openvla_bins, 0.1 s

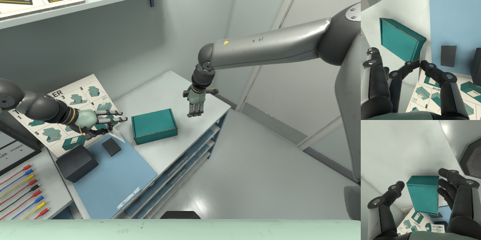R 54 -69 718, -12 40 91, 22 90 -37, 70, tips 0 -44 145, 23 43 147, 0 43 146, -23 43 147. L -302 39 609, 37 32 87, -74 67 7, 0, tips 0 7 143, 23 -87 141, 0 -6 146, -23 -78 145. Base. Head 0 52. Camera 1559, 0 -61 -79

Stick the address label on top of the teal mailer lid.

120 119 132 131 119 119 140 128 128 128 128 128 128 128 128 128 128 128 128 139 123 132 134 122 108 1 128 128 128 128 128 128 128 128 128 128 128 128 128 128 128 128 128
